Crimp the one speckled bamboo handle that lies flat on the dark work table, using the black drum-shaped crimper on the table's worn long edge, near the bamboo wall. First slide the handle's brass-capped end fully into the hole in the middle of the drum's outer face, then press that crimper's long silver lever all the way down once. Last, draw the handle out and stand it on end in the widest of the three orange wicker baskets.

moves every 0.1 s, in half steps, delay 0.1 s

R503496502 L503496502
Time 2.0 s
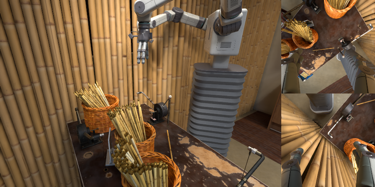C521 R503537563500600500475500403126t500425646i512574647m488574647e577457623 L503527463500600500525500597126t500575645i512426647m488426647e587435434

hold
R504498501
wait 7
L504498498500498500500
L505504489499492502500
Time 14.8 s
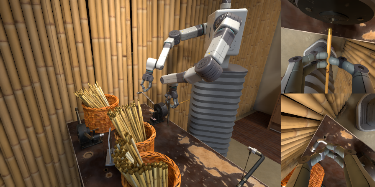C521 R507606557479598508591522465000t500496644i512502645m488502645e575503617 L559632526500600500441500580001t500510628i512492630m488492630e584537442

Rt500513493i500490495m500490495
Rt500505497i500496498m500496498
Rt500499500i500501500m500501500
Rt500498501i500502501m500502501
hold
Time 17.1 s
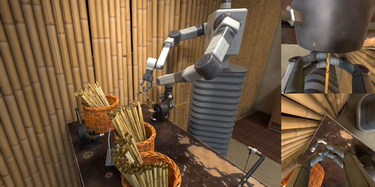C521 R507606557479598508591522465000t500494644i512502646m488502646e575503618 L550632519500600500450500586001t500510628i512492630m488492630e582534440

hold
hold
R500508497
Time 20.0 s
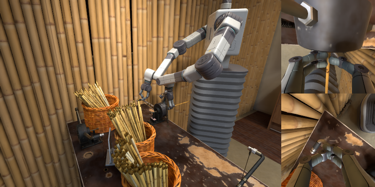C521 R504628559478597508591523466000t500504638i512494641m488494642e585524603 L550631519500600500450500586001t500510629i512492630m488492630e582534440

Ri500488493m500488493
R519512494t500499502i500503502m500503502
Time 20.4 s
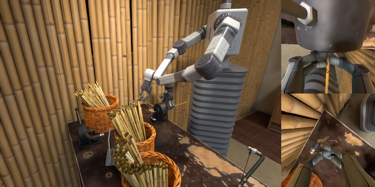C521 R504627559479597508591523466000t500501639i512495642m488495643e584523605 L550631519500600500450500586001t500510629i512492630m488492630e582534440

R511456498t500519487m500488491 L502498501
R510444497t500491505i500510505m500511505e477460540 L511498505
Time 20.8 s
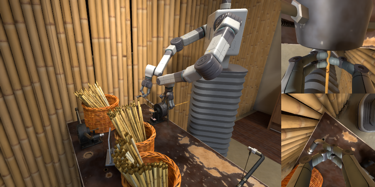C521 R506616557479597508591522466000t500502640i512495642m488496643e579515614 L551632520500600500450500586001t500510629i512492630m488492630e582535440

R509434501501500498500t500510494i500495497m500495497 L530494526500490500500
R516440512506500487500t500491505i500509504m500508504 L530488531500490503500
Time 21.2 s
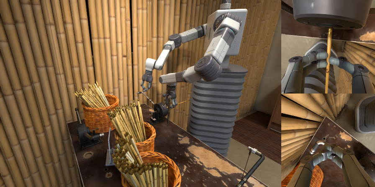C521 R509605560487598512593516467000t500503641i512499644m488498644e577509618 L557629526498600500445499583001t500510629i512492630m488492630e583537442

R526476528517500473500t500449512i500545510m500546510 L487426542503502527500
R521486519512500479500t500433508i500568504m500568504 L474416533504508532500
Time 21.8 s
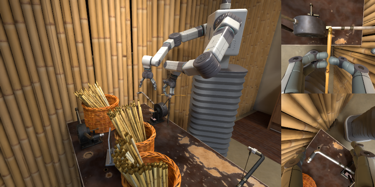C521 R513601565503598521595504468126t500426646i512572647m488573647e576508615 L542604531462592507460477588001t500510629i512492630m488492630e580529437

Rt500498499 L428446456502520528500
L423450450502520526500
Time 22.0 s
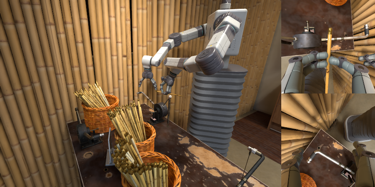C521 R513601564503598521595504468126t500425645i512573647m488574647e576508614 L536600527455589510467473590001t500510629i512492630m488492630e581523432

L420452451501520523500
L418452457499520522500
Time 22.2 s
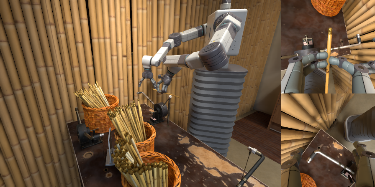C521 R513601564503598521595504468126t500425645i512573647m488574647e576508614 L527595521449585514476470592001t500510629i512492630m488492630e583517427

L414450462498518520500
L414448469496516519500
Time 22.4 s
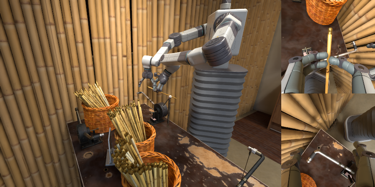C521 R513601564503598521594504468126t500425645i512573647m488574647e576508615 L515588516443580517486470594001t500510629i512492630m488492630e583512425

L413444478495516518500e493468493
L415442489495514518500e487474498
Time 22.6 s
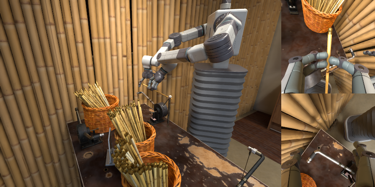C521 R513601564503598521594504468126t500425645i512573647m488574647e576507615 L505583514439577519494471596001t500510629i512492630m488492630e583509424

L412438497495514518500e483486507
L415438506493512517500
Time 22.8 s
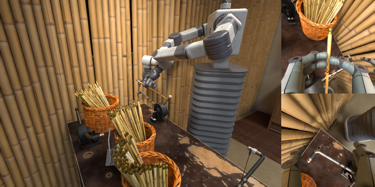C521 R513601564503598521595504468126t500425645i512573647m488574647e576507615 L495576514435573521500473596001t500510629i512492630m488492630e581507424

L418438513493512517500
L417436520492512519500
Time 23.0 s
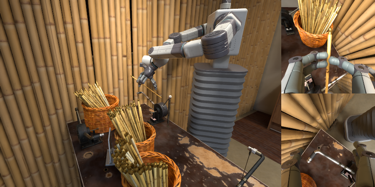C521 R513601564503598521595504468126t500425645i512573647m488574647e576507614 L486570515431569522506476597001t500510629i512492630m488492630e578507426

L418438523492510519500
L418440526492510519500
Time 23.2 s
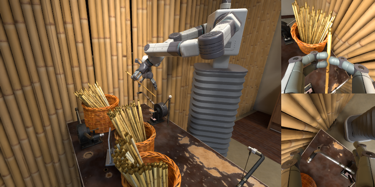C521 R513601564503598521595504468126t500425645i512573647m488574647e576507615 L479565517429566522510479597001t500510629i512492630m488492630e575508429

L417440527492510521500
L417444527492510521500
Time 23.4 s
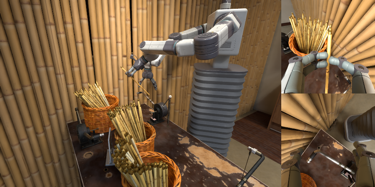C521 R513601564503598521594504468126t500425645i512573647m488574647e576507615 L470559520425562523515482597001t500510629i512492630m488492630e571509433

L413442527492512521500
L411448523491512523500
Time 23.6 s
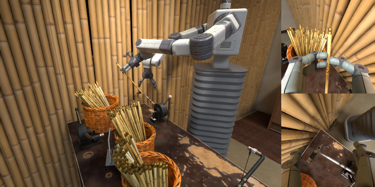C521 R513601564503598521594505468126t500425645i512573647m488574647e576507615 L458552523421555525522488597001t500510629i512492630m488492630e567509437

L408452519490512525500
L408460513490514525500e462494544
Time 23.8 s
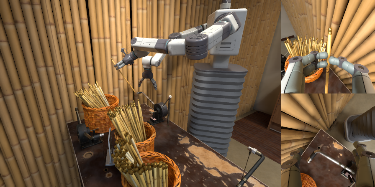C521 R513601564503598521594505468126t500425645i512573647m488574647e576507615 L450548525418551526526492596001t500510629i512492630m488492630e563510442

L405466506490516525500e460490546
L409478497490516525500e467492543
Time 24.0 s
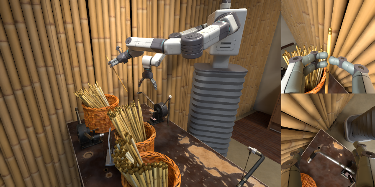C521 R513601564503598521594505468126t500425645i512573647m488574647e576507615 L439545526415544529532499595001t500510629i512492630m488492630e559508446

L420488492491514523500e470490542
L444496490494510515500e476488534
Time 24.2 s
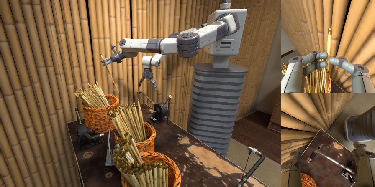C521 R513601564503598521594504468126t500425645i512573647m488574647e576507615 L428543525413537533538506592001t500510629i512492630m488492630e556507450

L467500491496506509500
L489502495498502506500
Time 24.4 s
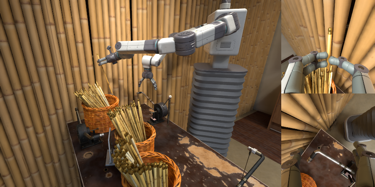C521 R513601564503598521594504468126t500425645i512573647m488574647e576507615 L425544524413536534539508592001t500510629i512492630m488492630e554506453

hold
hold
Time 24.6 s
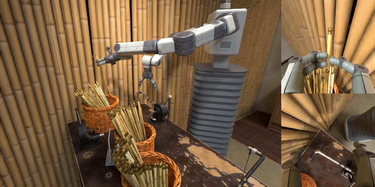C521 R513601564503598521594505468126t500425645i512573647m488574647e576507615 L425544523413535534539508592001t500510629i512492630m488492630e554507453

hold
hold
hold
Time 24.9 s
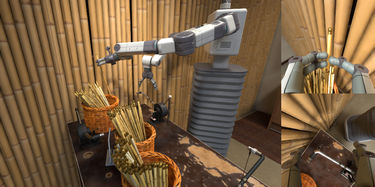C521 R513601564503598521594505468126t500425645i512573647m488574647e576507615 L425544523413535534539508592001t500510629i512492630m488492630e554507453

L507498505
hold
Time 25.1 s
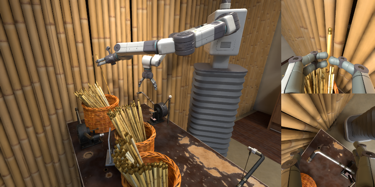C521 R513601564503598521594504468126t500425645i512573647m488574647e576507615 L425544523413535534539508592001t500510629i512492630m488492630e554507453

hold
hold
L509508504
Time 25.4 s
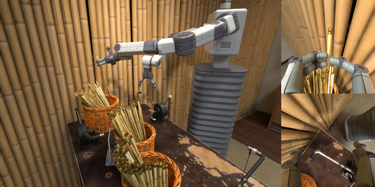C521 R513601564503598521594504468126t500425645i512573647m488574647e576507615 L425544524413535534539508592001t500510629i512492630m488492630e554507453

L513524506
L516550509
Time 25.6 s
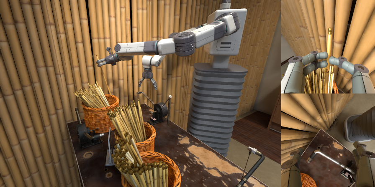C521 R513601564503598521594504468126t500425645i512573647m488574647e576507615 L426547524413535534539508592001t500510629i512492630m488492630e555508453

L517568510
L519582511
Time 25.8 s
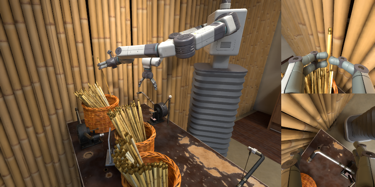C521 R513601564503598521594504468126t500425645i512573647m488574647e576507615 L427554525413535534539508592001t500510629i512492630m488492630e555512454

L517586510
L513584506
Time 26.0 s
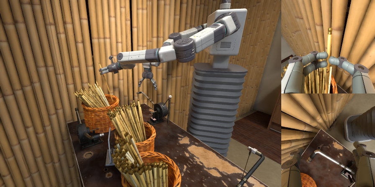C521 R513601564503598521594504468126t500425645i512573647m488574647e576507615 L429566526413535534539508592001t500510629i512492630m488492630e557517457

L511586505
L509582504
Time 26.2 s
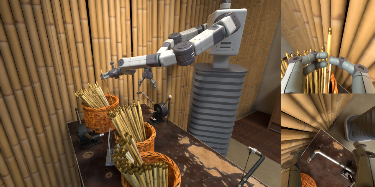C521 R513601564503598521594504468126t500425645i512573647m488574647e576507615 L429574526413535534539508592001t500510629i512492630m488492630e557522460

L508578503
L506564502
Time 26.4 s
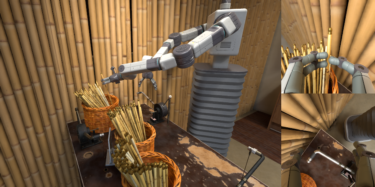C521 R513601564503598521594504468126t500425645i512573647m488574647e576507615 L429583526413535534539508592001t500510629i512492630m488492630e557525464

L503544502
L505534503
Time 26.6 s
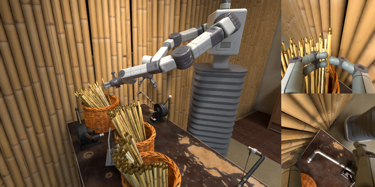C521 R513601564503598521594504468126t500425645i512573647m488574647e576507615 L429588526413535534539508592001t500510629i512492630m488492630e557526468

L505530503
L504526501
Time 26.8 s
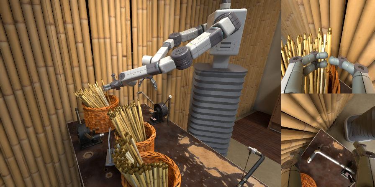C521 R513601564503598521594505468126t500425645i512573647m488574647e576507615 L429592526413535534539508592001t500510629i512492630m488492630e556527470

L506522502t500488493i500512492m500512493
L504510501t500496498i500505498m500504498
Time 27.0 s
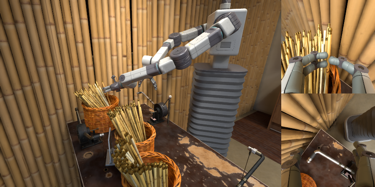C521 R513601564503598521594505468126t500425645i512573647m488574647e576507615 L429595526413535534539508592001t500510629i512492630m488492630e556527472

Lt500501500i500499500m500499500
Lt500501500
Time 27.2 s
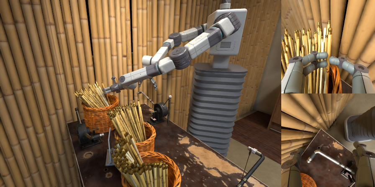C521 R513601564503598521594504468126t500425645i512573647m488574647e576507615 L429596526413535534539508592003t500511629i512491630m488491630e556527473

Lt500502500i500498500m500498500
Lt500503500i500497500m500497500
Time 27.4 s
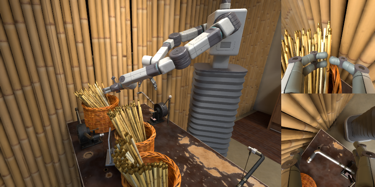C521 R513601564503598521594504468126t500425645i512573647m488574647e576507615 L429596526413535534539508592004t500512629i512491630m488491630e556527473

Lt500506500i500494500m500494500
Li500493500m500493500
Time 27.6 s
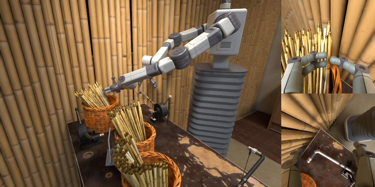C521 R513601564503598521594504468126t500425645i512573647m488574647e576507615 L429596526413535534539508592011t500515629i512487630m488487630e556527473

Lt500504500
hold
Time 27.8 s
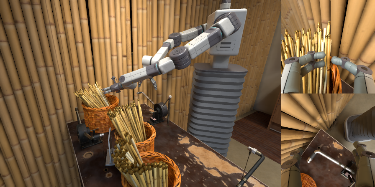C521 R513601564503598521594504468126t500425645i512573647m488574647e576507615 L429596526413535534539508592016t500517629i512484630m488484630e556527473

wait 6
L506494502
hold
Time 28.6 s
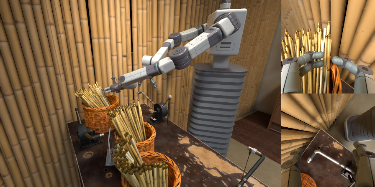C521 R513601564503598521594504468126t500425645i512573647m488574647e576507615 L429596526413535534539508592018t500518629i512483630m488483630e556527473

hold
hold
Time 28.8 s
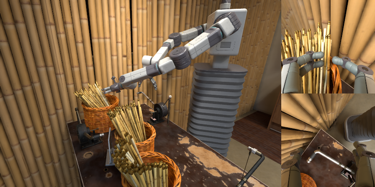C521 R513601564503598521594504468126t500425645i512573647m488574647e576507615 L429595526413535534539508592018t500518629i512483630m488483630e556527473

L512492501t500505500i500495500m500495500
L520486497t500508500i500493500m500492500
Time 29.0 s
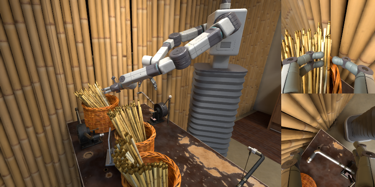C521 R513601564503598521594504468126t500425645i512573647m488574647e576507615 L430595526413535534539508592020t500519629i512482630m488482630e556528472

L530478492
L541470487t500501500i500499500m500499500
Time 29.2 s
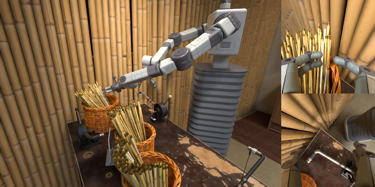C521 R513601564503598521594504468126t500425645i512573647m488574647e576507615 L433593525413535534539508592031t500525629i512477630m488476630e560530467

L547458482t500504500i500495500m500496500
L551448477t500509501i500490501m500491501e551520438
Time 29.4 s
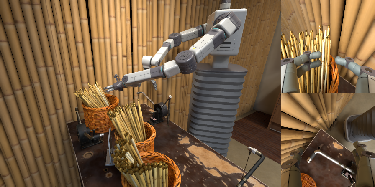C521 R513601564503598521594504468126t500425645i512573647m488574647e576507615 L437590523413535534539508592031t500525629i512477630m488477630e565533461

L554436469t500513507i500485509m500485509e552512434
L553430466t500515514i500482516m500482516e549500434
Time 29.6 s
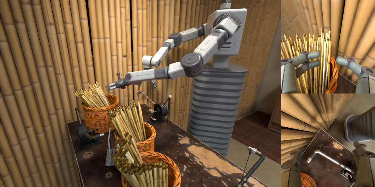C521 R513601564503598521594504468126t500425645i512573647m488574647e576507615 L442583519413535534539508592047t500532631i512469633m488469633e571535453

L547430467t500516514i500486513m500485513e540490440
L542436471t500516509i500484507m500484507e532484447
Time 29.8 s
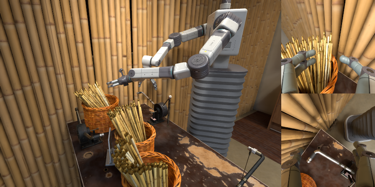C521 R513601564503598521594505468126t500425645i512573647m488574647e576507615 L447576516413535534539508592069t500542642i512456644m488456644e576535447

L533452477t500517503i500483502m500483502e523484460
L522468486t500520501i500481501m500481501e513486475
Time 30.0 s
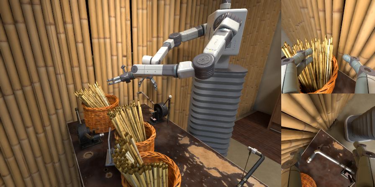C521 R513601564503598521594504468126t500425645i512573647m488574647e576507615 L451571513413535534539508592088t500553646i512447647m488447646e580533442

L511484495t500520500i500481500m500481500e503492490
Lt500516500i500485500m500488501e498496499
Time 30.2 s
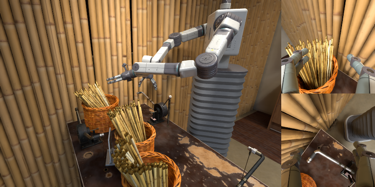C521 R513601564503598521594505468126t500425645i512573647m488574647e576507615 L452569512413535534539508592114t500566646i512435647m488435647e580532440

Lt500510500m500491500
hold
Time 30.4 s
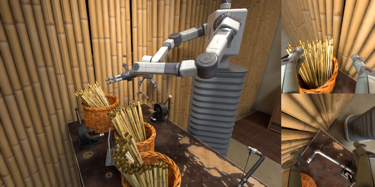C521 R513601564503598521594504468126t500425645i512573647m488574647e576507615 L452569512413535534539508592126t500574646i512427647m488428647e580532440

Lt500501500
hold
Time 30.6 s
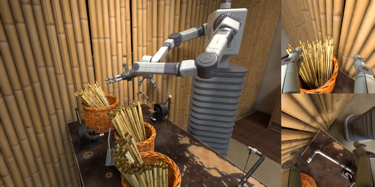C521 R513601564503598521595504468126t500425645i512573647m488574647e576507615 L452570512413535534539508592126t500576646i512426647m488426647e580532440

L502496501
hold
L502498501
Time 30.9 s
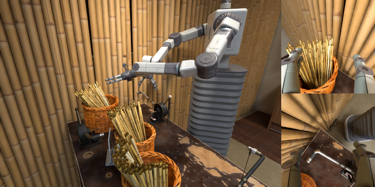C521 R513601564503598521595504468126t500425645i512573647m488574647e576507615 L451570512413535534539508592126t500576646i512426647m488426647e580532440

hold
hold
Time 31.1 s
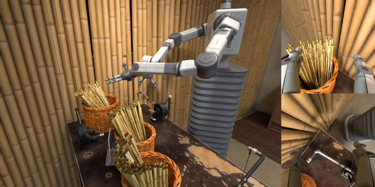C521 R513601564503598521595504468126t500425645i512573647m488574647e576507615 L451570512413535534539508592126t500576646i512426647m488426647e580532440

hold
hold
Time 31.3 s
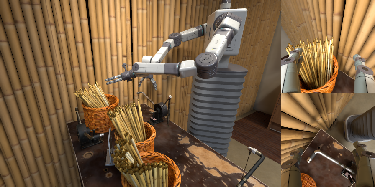C521 R513601564503598521594504468126t500425645i512573647m488574647e576507615 L451570512413535534539508592126t500576646i512426647m488426647e580532440

hold
hold
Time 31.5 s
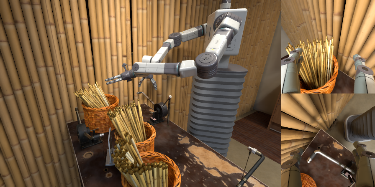C521 R513601564503598521594504468126t500425645i512573647m488574647e576507615 L451570512413535534539508592126t500576646i512426647m488426647e580532440

hold
hold
